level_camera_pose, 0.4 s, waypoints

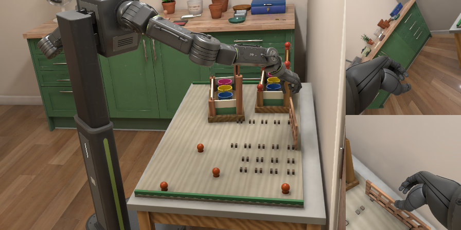R 407 708 1632, 1 98 22, 100 0 -6, 24, tips 13 21 105, 20 57 106, 5 58 105, -8 34 55, -18 33 50. L -404 661 2311, -2 100 2, -53 1 -85, 16, tips 12 -25 105, 20 -53 106, 5 -54 105, -8 -34 56, -18 -33 50. Base. Camera 910, -4 43 90, 99 10 0
R602677658501598522600500494024t500500500i500500500m500500500r500500500l500500500 L399665828498600502447501415016t500500500i500500500m500500500r500500500l500500500 B500500500

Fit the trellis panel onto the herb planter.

R606690653504597524599500485024i500499500 L399665828498600502447501415015m499500500
